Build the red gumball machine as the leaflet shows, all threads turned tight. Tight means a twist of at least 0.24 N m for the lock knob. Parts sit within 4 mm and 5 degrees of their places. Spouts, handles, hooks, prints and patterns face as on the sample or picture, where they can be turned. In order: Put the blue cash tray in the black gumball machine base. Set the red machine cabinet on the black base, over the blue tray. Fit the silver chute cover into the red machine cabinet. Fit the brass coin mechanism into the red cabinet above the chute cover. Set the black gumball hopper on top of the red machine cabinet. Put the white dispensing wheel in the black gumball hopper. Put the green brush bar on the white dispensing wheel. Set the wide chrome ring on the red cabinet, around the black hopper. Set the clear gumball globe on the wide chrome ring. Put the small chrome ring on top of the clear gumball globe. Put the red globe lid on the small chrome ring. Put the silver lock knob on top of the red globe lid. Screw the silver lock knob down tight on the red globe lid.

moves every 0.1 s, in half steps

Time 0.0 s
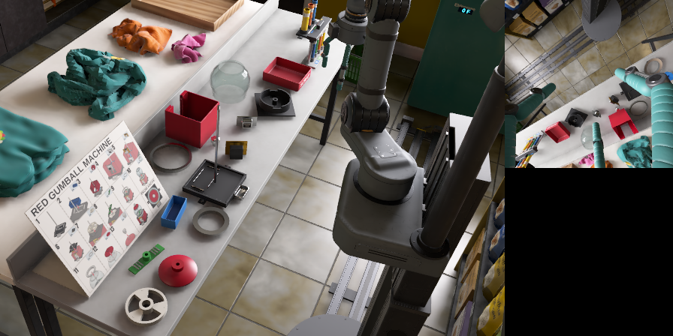C543 R587728608500600501475501403128e590639551

hold
R494504498500502500500
R483510493500508500460
R465520486500516500460
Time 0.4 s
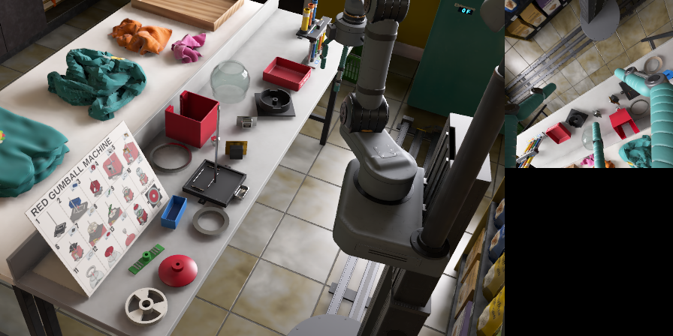C543 R585729608500600501473501404127e589639550

R442532479500526500460
R421544471500536500460
R406552465501542498460
R399558461500544500460
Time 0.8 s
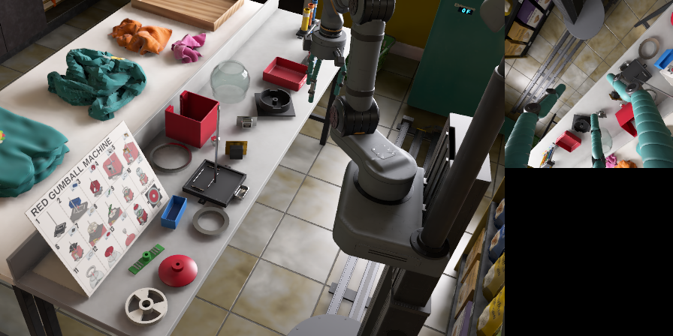C543 R567739601501600500447501415091e580639549

R397558460500546500460
R398558463500548500460
R398560463502548501460
R400560463502546501466
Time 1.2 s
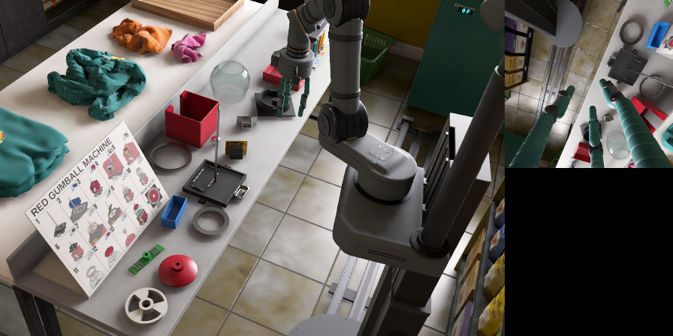C543 R545753592501600500421501439054e565642550

R400560465502546501500
R400562465501548502500
R397564466501548502500
R399564467501548502500
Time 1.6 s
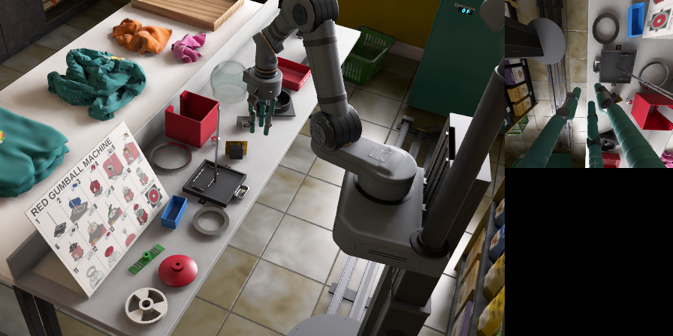C543 R523766584501600500405501470034e548648551

R399564467502548501500
R401566467501548502500
R401568469501546502500
R402568472501546502500
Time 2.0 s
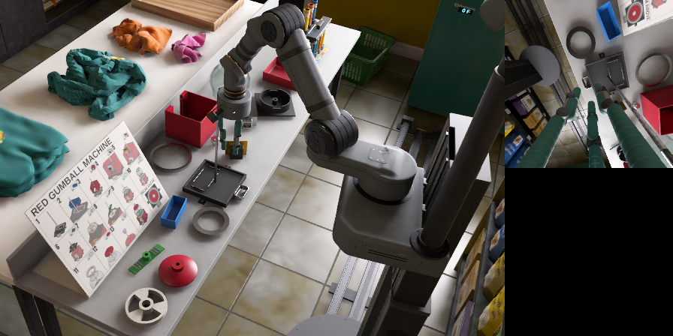C543 R502781577501600500400501504034e530659551

R402570472501546502500
R403574474501548502500
R405578477501548502500
R408582480501548502500
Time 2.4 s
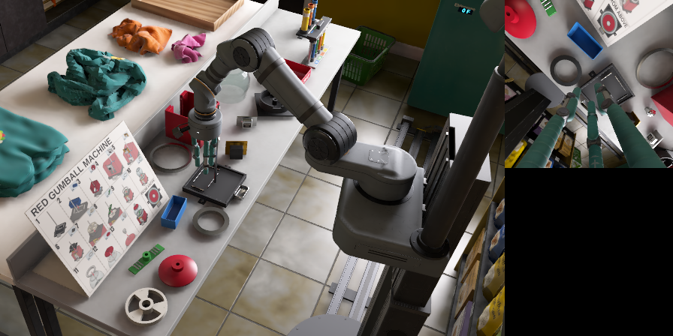C543 R482797571501600500408501538034e514675549

R409586482501546502500
R422584488501544502500
R437578494501538502500
R458562502503530503500
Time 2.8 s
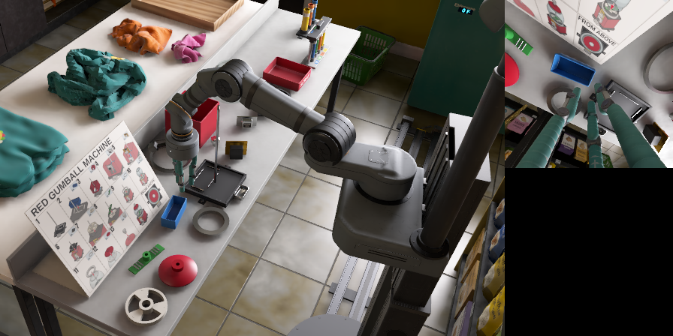C543 R467815567501600499423502564034e503697546

R475542507503520503500
R488522507501510502500
hold
hold
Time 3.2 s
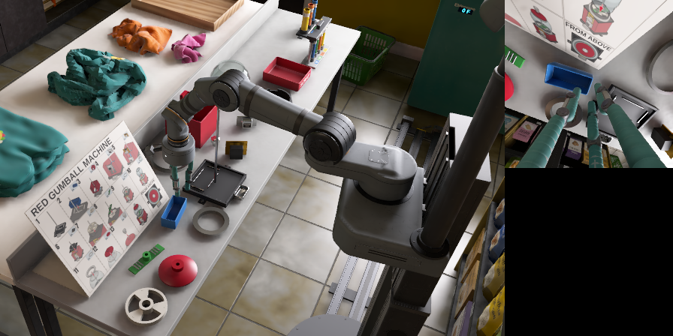C543 R465819568501600500428501569034e502705546

hold
hold
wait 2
R499508502
R499518504
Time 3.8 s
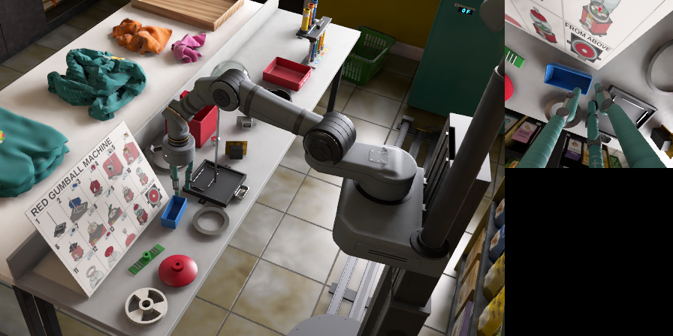C543 R465819568500600500427500569034e502705546

R498536506
R500550506499500502500
R501556504
R499552502
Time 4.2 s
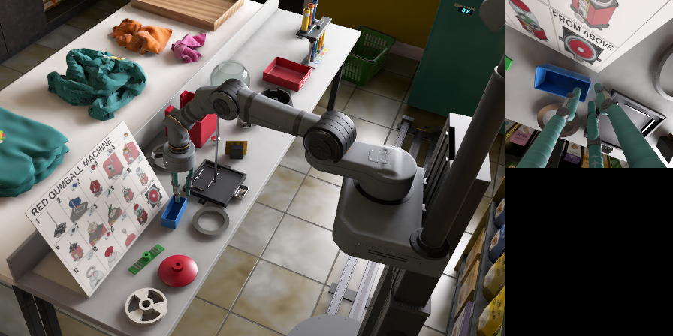C543 R465829569500600500427500569034e502714548

R498538499
R498524501
R498512499
R500504500
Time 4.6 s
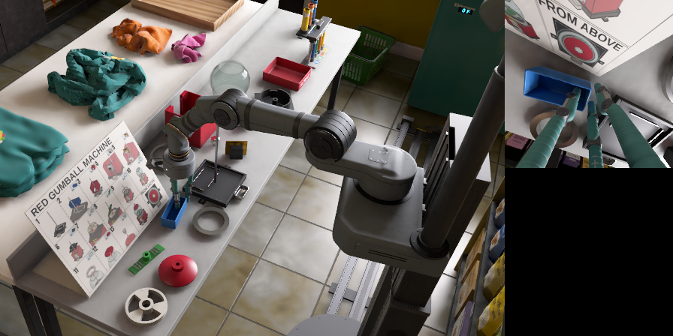C543 R465835569500600500427500569034e503721548

hold
R500500500500500500466
R500500500
hold
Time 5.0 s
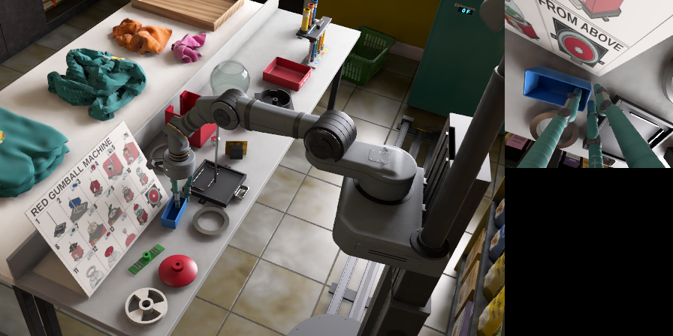C543 R465835569500600500427500569030e503721548

hold
hold
hold
hold
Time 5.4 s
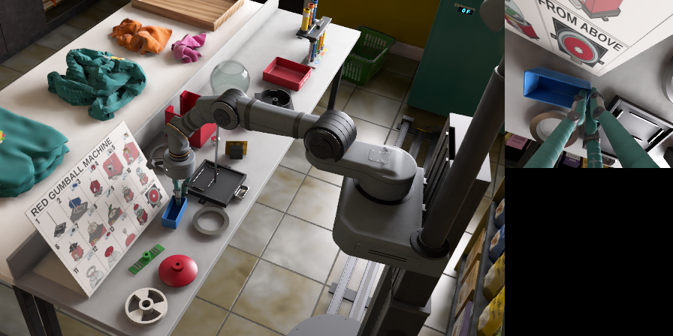C543 R465835569500600500427500569008e503721548

hold
hold
hold
hold
hold
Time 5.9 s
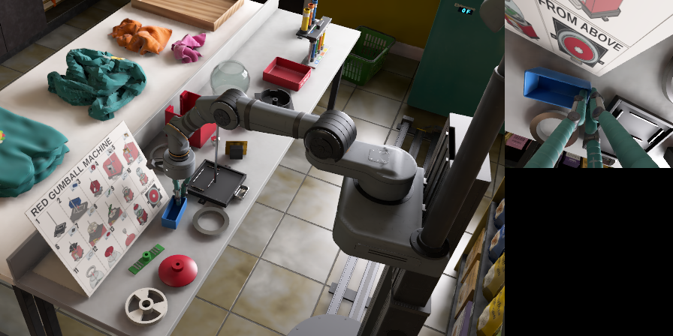C543 R465835569500600500427500569007e503721548

R500488500
R501472498
R507446491500502500500
R518426480
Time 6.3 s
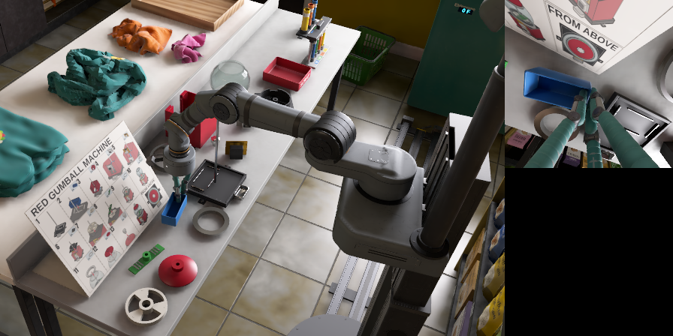C543 R465829569499600500428499569007e502713547

R531412463501502498500
R545406446499502498500
R552406436499504498500
R557412431
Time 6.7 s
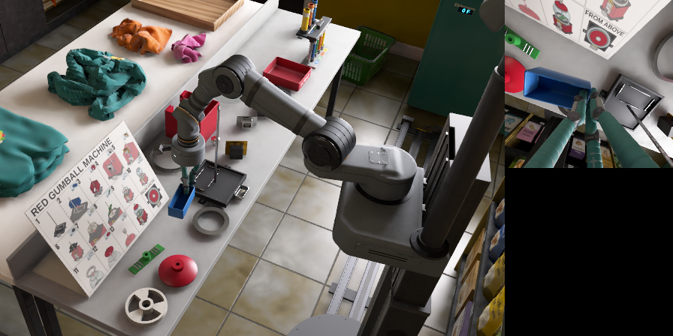C543 R473810559498600501429498571007e505688540

R560418430499504496500
R560420428
R563420426497502497500
R563424426497504497500
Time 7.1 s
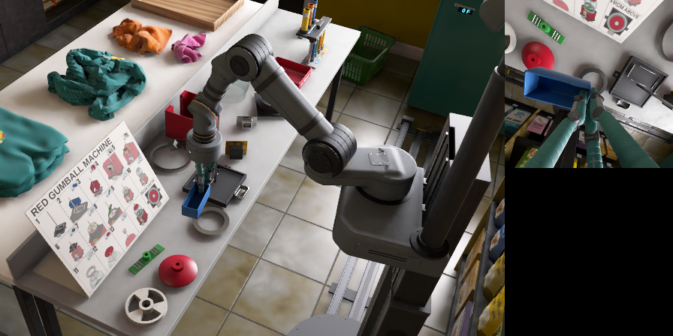C543 R486792544499600501431499572007e513667528

R557434433
R548446443
R532464459499502498500
R519478476
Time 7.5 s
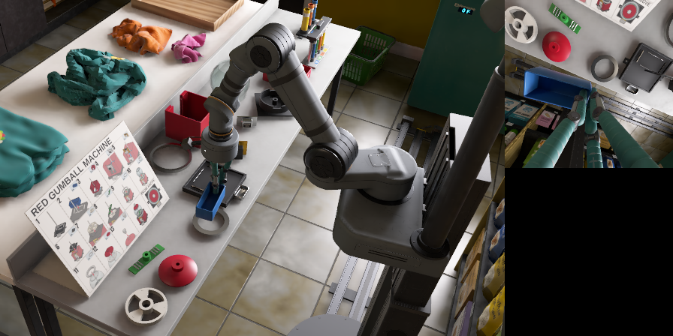C543 R496780532499600500432499573007e523655518

R507490490
hold
hold
hold
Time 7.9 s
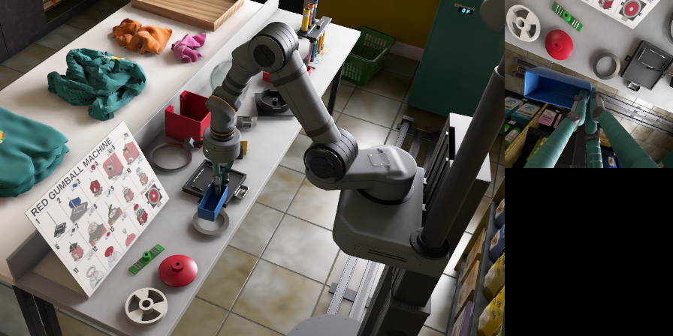C543 R497779531500600500432500574007e524654517

hold
B499495500
B498487500
B497478500
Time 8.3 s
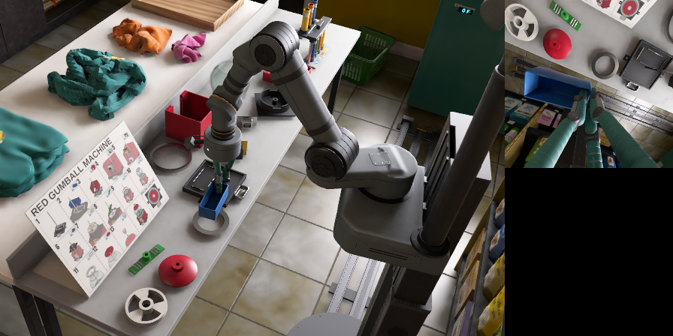C543 R498779533500600500432500574007e525654519

B495469500
R503500505 B493461500
B492453500
B491447500
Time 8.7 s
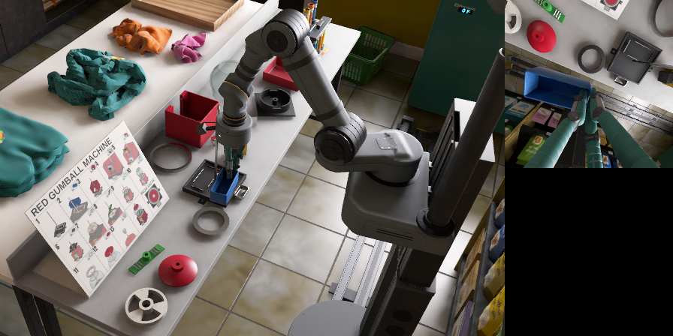C543 R506779550500600500432500574007e531654534

B490441500
B490437500
B489434500
B489432500
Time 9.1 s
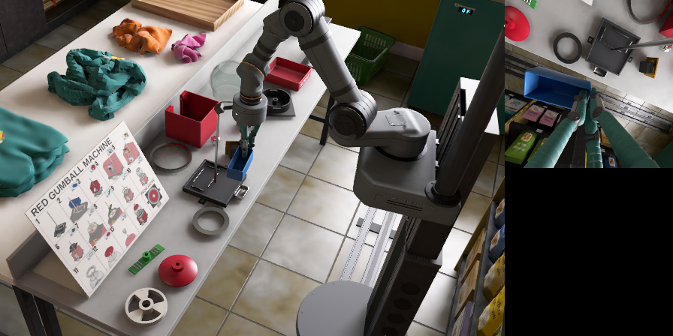C543 R517779576500600500432500574007e542654558

B489430501
B488431501
R500500500 B489432500
B490435500
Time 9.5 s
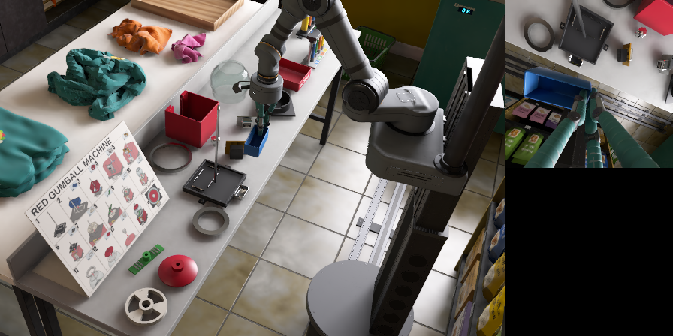C543 R530779603500600500432500573007e554654586

B489439500
B490445500
B492450500
B493457500
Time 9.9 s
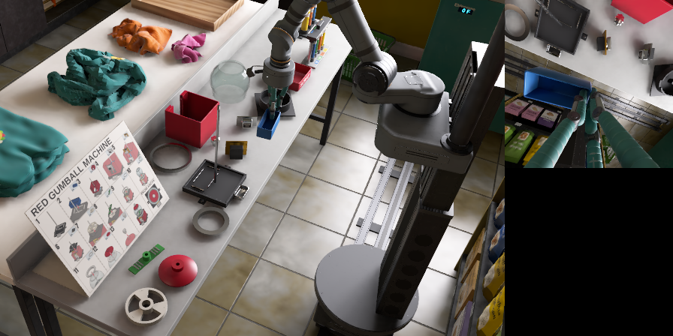C543 R539779624500600500432500573007e565654608

B494465500
B496474500
B497483500
B499492500
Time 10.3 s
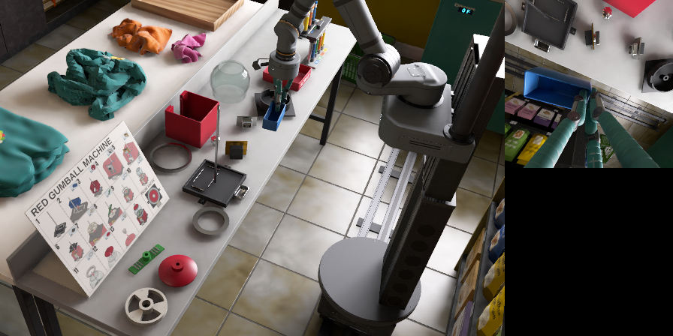C543 R544779634500600499432500573007e570654619

hold
hold
hold
hold
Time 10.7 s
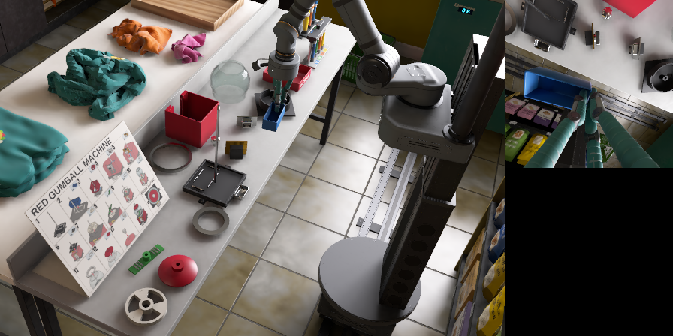C543 R543779633500600500432500573007e569654620

hold
hold
hold
hold
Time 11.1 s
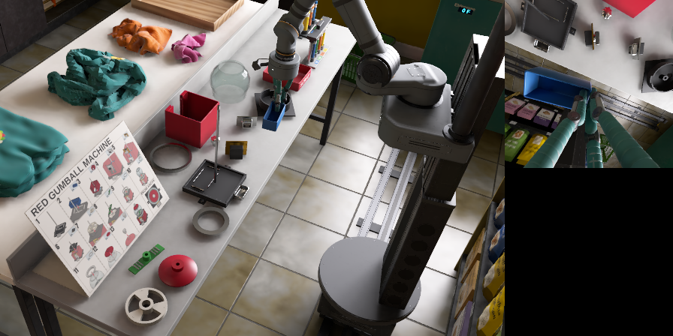C543 R543779634500600500432500573007e569654620

R487502502
R471506506501502498500
R445512511
R420520517500502500500
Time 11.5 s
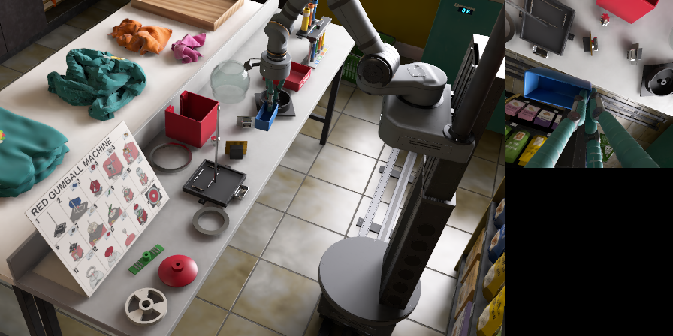C543 R535781635501600500433501574007e565657620

R398526521499504502500
R386528519499506502500
R379530509
R376532498501504504500
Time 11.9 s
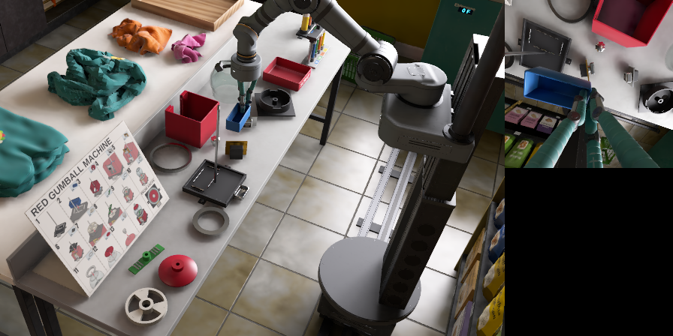C543 R511787638502600499435502576007e552671623

R379532480501506504500
R386534461501506504500
R402540443501504504500
R422552432499504502500
